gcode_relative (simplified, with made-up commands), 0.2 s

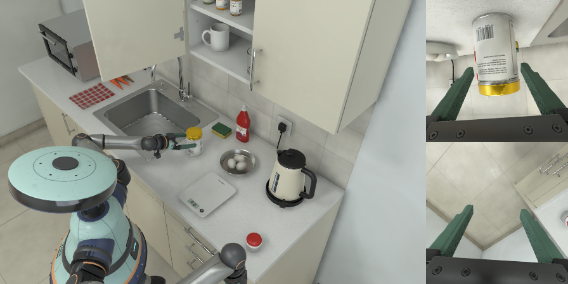R 484 -232 1152, 0 0 -100, 0 100 0, 80. L 298 623 1002, 73 55 -41, -59 80 1, 80. Camera 445 -757 2262, -2 74 -68, 100 2 -1

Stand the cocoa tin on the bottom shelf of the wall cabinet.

T2 G91 G1 X12.3 Y9.1 Z-6.2
